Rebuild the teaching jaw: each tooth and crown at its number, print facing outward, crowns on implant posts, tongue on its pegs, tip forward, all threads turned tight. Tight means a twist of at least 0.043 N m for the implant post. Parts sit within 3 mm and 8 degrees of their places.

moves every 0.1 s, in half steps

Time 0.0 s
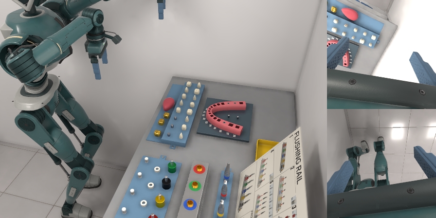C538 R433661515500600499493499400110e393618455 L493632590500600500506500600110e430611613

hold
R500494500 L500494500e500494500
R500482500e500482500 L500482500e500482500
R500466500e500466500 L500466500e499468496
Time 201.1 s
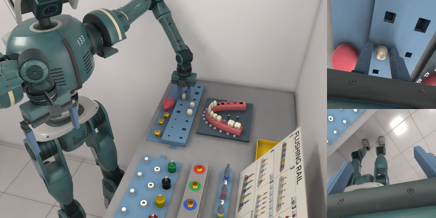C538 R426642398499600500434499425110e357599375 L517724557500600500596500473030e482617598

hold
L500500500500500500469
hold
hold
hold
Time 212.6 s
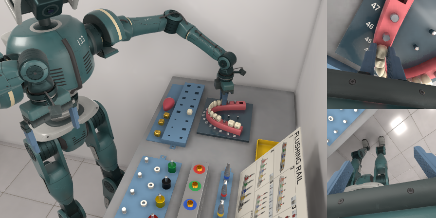C538 R426642398499600500434499425110e357599375 L561719539500600500515500401019e503637579

hold
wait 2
L500502500500500500510
L500502500500500500508e503494498
hold
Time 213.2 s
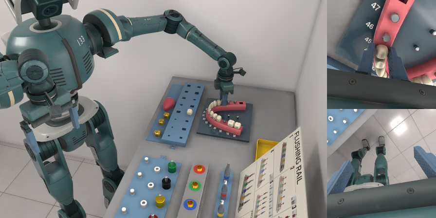C538 R426642398499600500434499425110e357599375 L561720539500600500514500401027e503637578

L500498500
hold
hold
hold
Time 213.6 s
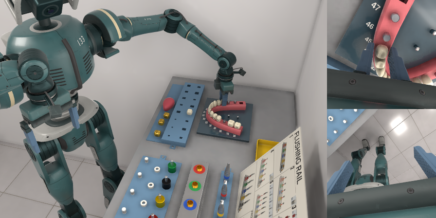C538 R426642398499600500434499425110e357599375 L561720539500600500515500401027e503636579

L500484500
L499466498500498500503
L484450494500488500500
L463446488500474500506
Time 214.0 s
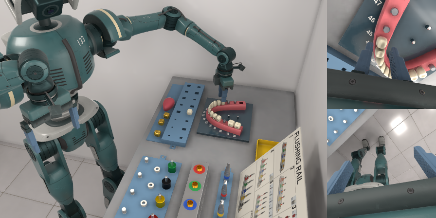C538 R426642398499600500434499425110e357599375 L558712538500600500521500402034e502634581

L435464478500452500500
L413486471500432500500
L406498471498422501500
L410502473498420501500
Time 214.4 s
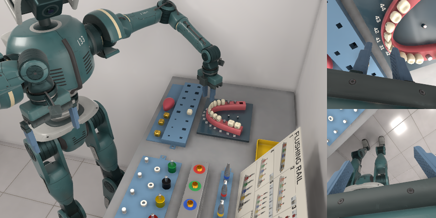C538 R426642398499600500434499425110e357599375 L540708532501600500565500424034e497629587

L413508474498424501500
L417516473498428501500
L431528479499440503500
L450538483499454503500
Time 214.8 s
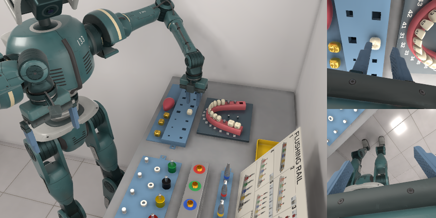C538 R426642398499600500434499425110e357599375 L524713527500600500593500462034e494628590

L472536490500470500500
L488528496500484500500
L496516501
L500506500500498500500
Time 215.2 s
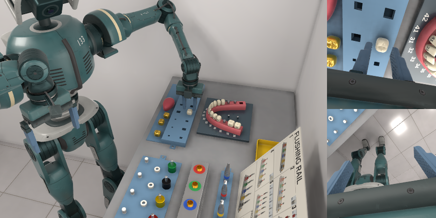C538 R426642398499600500434499425110e357599375 L521718527500600500596500472034e495629588

hold
hold
L501504502
L503510501
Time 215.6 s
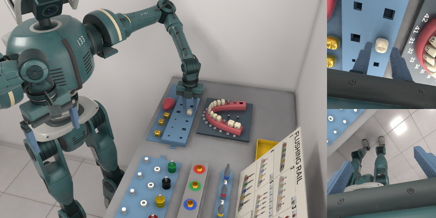C538 R426642398499600500434499425110e357599375 L522719527500600500596500473034e496629588

L503516501
L500520500
L498518501
L500516500
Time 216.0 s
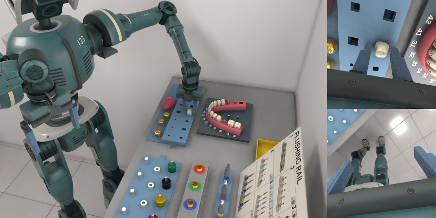C538 R426642398499600500434499425110e357599375 L522722527500600500596500473034e496631587

L500510500
L500506500
hold
hold
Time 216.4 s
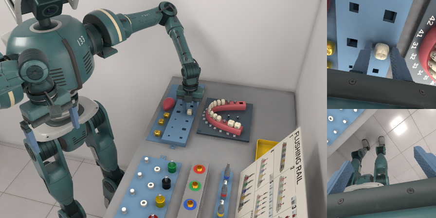C538 R426642398499600500434499425110e357599375 L522724527500600500596500473034e497631587

L500500500500500500466
hold
hold
hold
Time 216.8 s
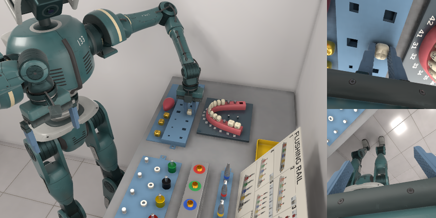C538 R426642398499600500434499425110e357599375 L522724527500600500596500473022e497631587

hold
hold
L500482500
L503460501500502500500
L513432501500514500500
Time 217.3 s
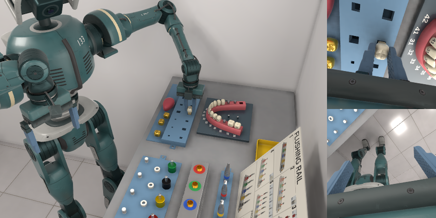C538 R426642398499600500434499425110e357599375 L522720527500600500596500472022e496630588

L529416504500528500500
L565424514500546500500
L598446521501562502500
L616472523501576502500
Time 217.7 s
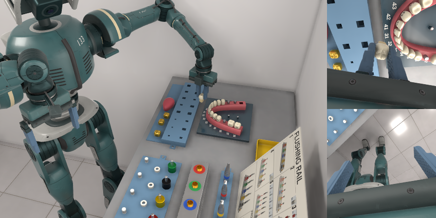C538 R426642398499600500434499425110e357599375 L538703530499600500578500438022e495628589

L624490523500584500500
L626500527501584497500
L623502526501582497500e544528444
L620502526502576499500e545524434
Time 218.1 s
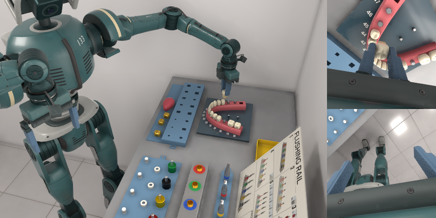C538 R426642398499600500434499425110e357599375 L564703535499600499529500404022e503634580

L615504524502566499500
L590522519502550499500
L559540513502534496500
L532544508502518496500
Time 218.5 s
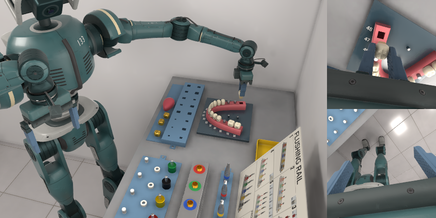C538 R426642398499600500434499425110e357599375 L581708539500600500497500400022e511639564

L512538504
L503522501
hold
L500502500
hold
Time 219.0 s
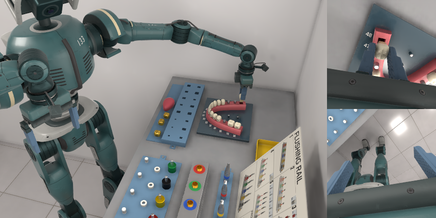C538 R426642398499600500434499425110e357599375 L582712539500600500496500400022e512642561

hold
L500504500
L500508500
L500510500
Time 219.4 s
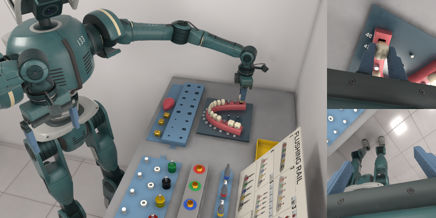C538 R426642398499600500434499425110e357599375 L582713539500600500496500400022e512642561

L500510500
L500510500
L500512500
L500512500
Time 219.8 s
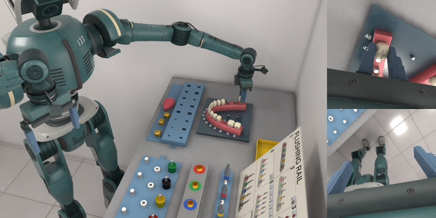C538 R426642398499600500434499425110e357599375 L582716539500600500496500400022e512643560

L498512501
L500510500
L500510500
L500512500
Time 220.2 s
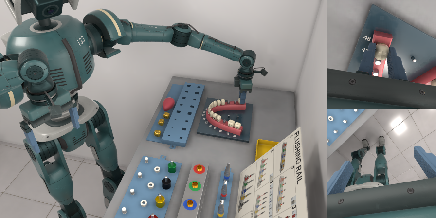C538 R426642398499600500434499425110e357599375 L582718539500600500495500400022e512644560

L499512503
L498508501
hold
L498502501
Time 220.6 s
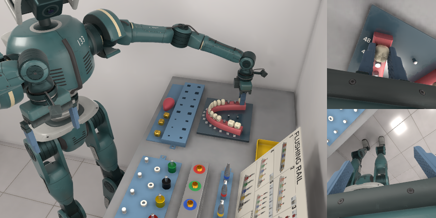C538 R426642398499600500434499425110e357599375 L582719539500600500495500400022e512645559

hold
hold
hold
L498500501500500500510
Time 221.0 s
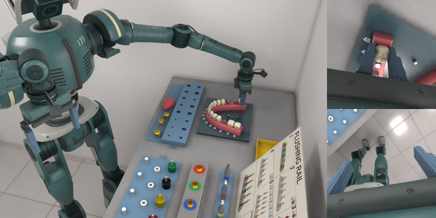C538 R426642398499600500434499425110e357599375 L582720539500600500495500400022e512645559

L498500501500500500508
hold
hold
hold
hold
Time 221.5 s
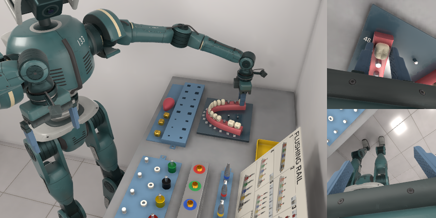C538 R426642398499600500434499425110e357599375 L582720539500600500495500400030e512645559

L500482500
L497464499
L479448497500502500500
L456446491500504500503
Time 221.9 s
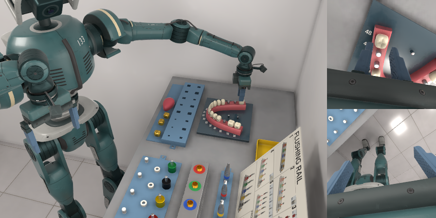C538 R426642398499600500434499425110e357599375 L579711539501600500494500400031e511642564

L423464489500508500500
L397488487500510500500
L384500484499512503500
L380502482499512503503
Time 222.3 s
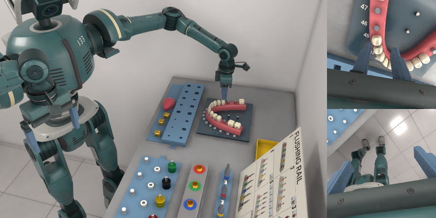C538 R426642398499600500434499425110e357599375 L557708536501600500487500401036e502635580

L377502481498514501500
L377500481498516501500
L378500483499516503500
L378502483499514503500
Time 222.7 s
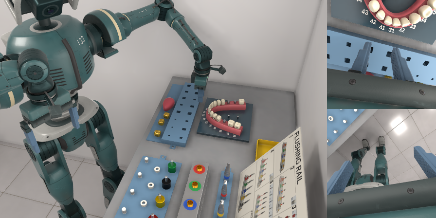C538 R426642398499600500434499425110e357599375 L531708532501600500476500403036e494627590

L378504483499514503500
L380508482498514501500
L385518483500514500500
L395532486501512502500
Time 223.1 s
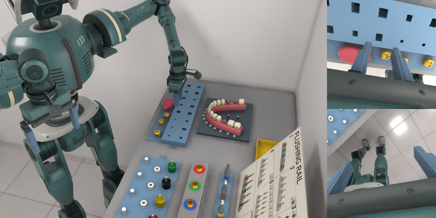C538 R426642398499600500434499425110e357599375 L509710529501600500468500405036e489622593

L418546489499508503500
L447552492498506501500
L471546496
L487536499500502500500
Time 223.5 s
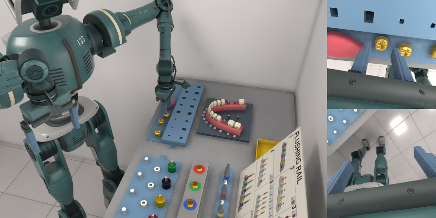C538 R426642398499600500434499425110e357599375 L496721527500600500463500407036e492626591

L497520499501502502500
hold
hold
hold
L501506502499498498500
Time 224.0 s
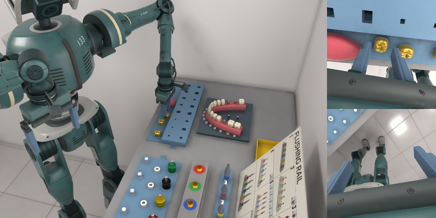C538 R426642398499600500434499425110e357599375 L496723527500600500462500407036e493628590

L501512502
L500518500500498500500
L500520500
L498518501
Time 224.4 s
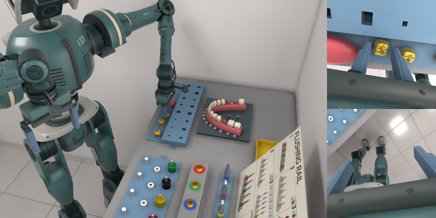C538 R426642398499600500434499425110e357599375 L496726527500600500464500407036e494629589

L498516501
L500512500
L500508500
hold
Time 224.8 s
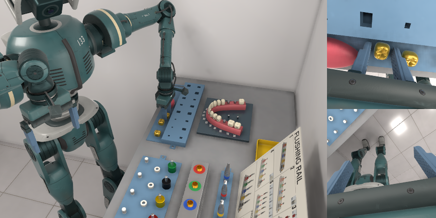C538 R426642398499600500434499425110e357599375 L496729527500600500464500407036e495631589

hold
L502500499500500500464
hold
hold
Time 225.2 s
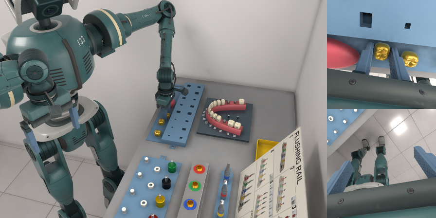C538 R426642398499600500434499425110e357599375 L496729527500600500464500407026e495631589

hold
hold
hold
L500480500
L501458502500496500500
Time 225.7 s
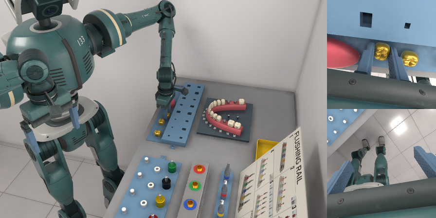C538 R426642398499600500434499425110e357599375 L496727527500600500464500407025e495630589

L511432502500472500500
L529418504500442500500
L553426508500418500500e472476523
L572444510500406500500e481490515
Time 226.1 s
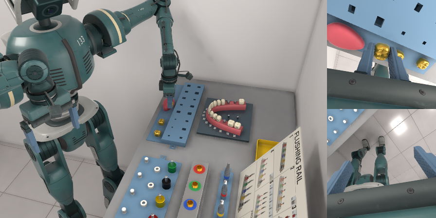C538 R426642398499600500434499425110e357599375 L502712528500600500501500400025e489623594

L583466512498400501500
L581482513500398500500
L580492512500400500500
L577498511500400500500
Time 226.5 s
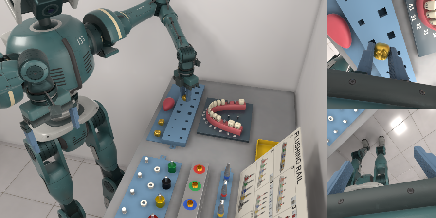C538 R426642398499600500434499425110e357598375 L519707531500600500568500427025e490623593

L574500511500400500500
L573500512500398500500
L572500510499398498500
L571500513501400497500
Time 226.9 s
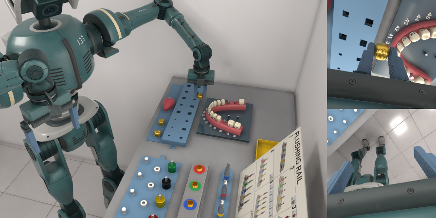C538 R426642398499600500434499425110e357598375 L535707533500600500600500494025e494626590

L573500512502400499500
L575500512500398500500
L577500511500398500500
L581500513500400500500
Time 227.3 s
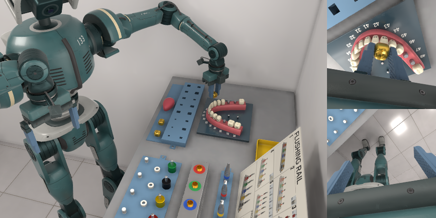C538 R426642398499600500434499425110e357598375 L551707536499600500577501564025e499631585

L587500514499402498500
L588502513501406497500e535522452
L583512512502420499500
L570520511502438499500
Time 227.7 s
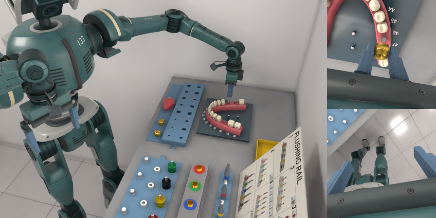C538 R426642398499600500434499425110e357599375 L570708538499600500520500598025e506636575

L540530507501462497500
L516530502501482497500
L501518502
L500506500
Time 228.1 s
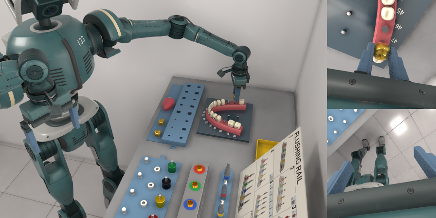C538 R426642398499600500434499425110e357599375 L575713539500600500501500600025e509640569

hold
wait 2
L499502503
L501506502
L501508502
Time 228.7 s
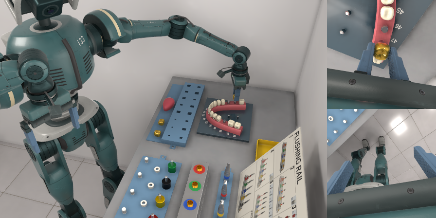C538 R426642398499600500434499425110e357599375 L575714539500600500502500600025e509640569

L500510500
L498512501
L500512500
L500512500
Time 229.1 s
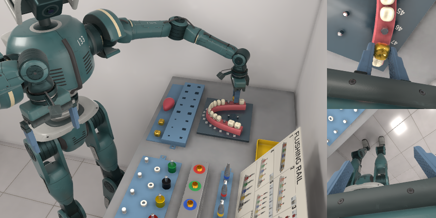C538 R426642398499600500434499425110e357599375 L575716540500600500502500600025e509641569

L500512500
L500512500
L500512500
L500512500
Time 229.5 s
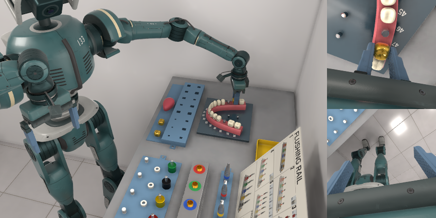C538 R426642398499600500434499425110e357599375 L575719539500600500502500600025e509642568

L500510500
hold
hold
L500502500500500500510
L500502500500500500507
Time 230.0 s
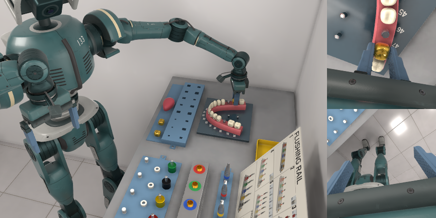C538 R426642398499600500434499425110e357599375 L575720539500600500502500600026e509642568

hold
hold
hold
hold
L500482500
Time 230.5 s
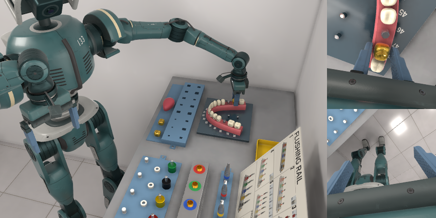C538 R426642398499600500434499425110e357599375 L575720539500600500502500600032e509642568

L497462499500502500500
L479448494500510500500
L454448485500522500503
L421464478500540500500
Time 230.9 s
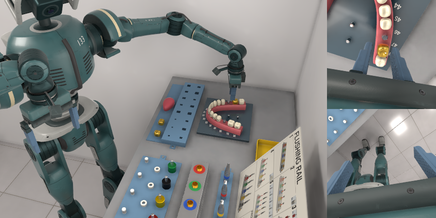C538 R426642398499600500434499425110e357599375 L568709537501600500513500599035e506638574

L396486471500554500503
L384500467499566503500
L381502466499574503500
L380502465501580502500
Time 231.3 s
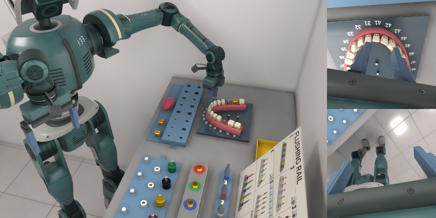C538 R426642398499600500434499425110e357599375 L544709531501600500559499580037e499631585

L379502466501584502500
L380502467499586503500
L381502466499586503500
L381504466500584500500
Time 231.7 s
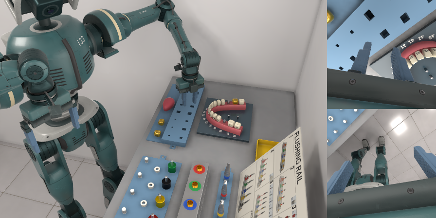C538 R426642398499600500434499425110e357599375 L521709524500600500593500537037e495628589

L383506465500578500500
L387516467499570503500
L396530471499562503500
L421546478501548502500
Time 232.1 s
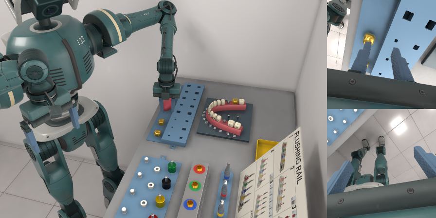C538 R426642398499600500434499425110e357599375 L497712518500600500599500484037e496630588

L450552486500534500500
L474546493498520501500
L489534498500512500500
L497518499
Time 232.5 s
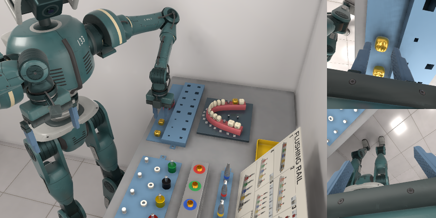C538 R426642398499600500434499425110e357599375 L490722515500600500594500466037e499637584

L500506500
hold
hold
L503504501500498500500
L503510501e505496497
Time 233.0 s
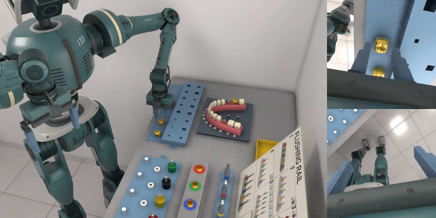C538 R426642398499600500434499425110e357599375 L490723516500600500594500467037e499637583

L500518500
L500520500500498500500
L498520501
L501516502
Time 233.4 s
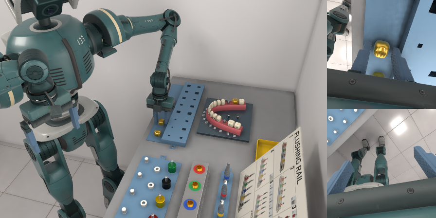C538 R426642398499600500434499425110e357599375 L490727516500600500595500467037e500638582

L500512500
L500508500
hold
hold
